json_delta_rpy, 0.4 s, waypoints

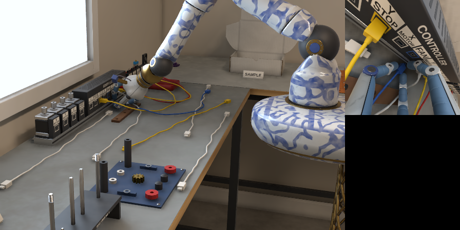R 718 -113 20, 72 -29 -64, -3 -92 39, 23, tips 0 -19 146, 18 10 147, -16 11 146. Base. Camera 70 1492 527, 26 -92 -31, -96 -27 2

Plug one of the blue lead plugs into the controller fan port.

{"arm": {"position": {"x": 0.3, "y": 0.0, "z": -5.0}, "rotation": {"roll": -0.1, "pitch": -0.1, "yaw": 0.0}, "grip": 0.12, "thumb": {"thumb_x": 0.0, "thumb_y": 2.2, "thumb_z": -0.1}, "index": {"index_x": -5.2, "index_y": -3.1, "index_z": -2.1}, "middle": {"middle_x": 3.6, "middle_y": -4.1, "middle_z": -1.5}}, "base": {"forward": 0.1, "left": -0.1, "turn_left": 0.0}}
